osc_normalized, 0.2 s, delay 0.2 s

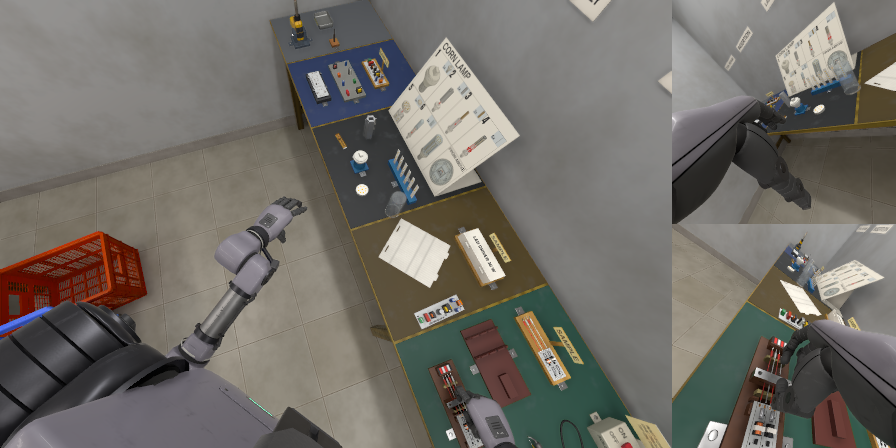R 211 -373 58, 4 3 -100, 77 63 5, 11, tips 15 28 109, 22 64 110, 5 44 70, -11 40 63, -27 38 56. L 380 291 160, 34 0 -94, -94 0 -34, 96, tips 15 12 123, 26 -105 124, 5 -106 125, -16 -106 122, -40 -102 103. Base. Camera 208 29 885, 31 19 -93, 52 -85 0

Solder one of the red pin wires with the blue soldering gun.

[0.001, -0.001, 0.003, 0.000, 0.000, 0.000, 0.80, 0.000, 0.000, 0.000, 0.000, 0.000, 0.000, 0.000, 0.000, 0.000, 0.000, 0.000, 0.000, 0.002, 0.000, 0.007, 0.000, 0.000, 0.000, 0.000, 0.000, 0.000, -1.00, 0.000, 0.000, 0.000, 0.000, 0.000, 0.000, 0.000, 0.000, 0.000, 0.000, 0.000, 0.000, 0.000, 0.000, 0.000, 0.000, 0.000, 0.000]
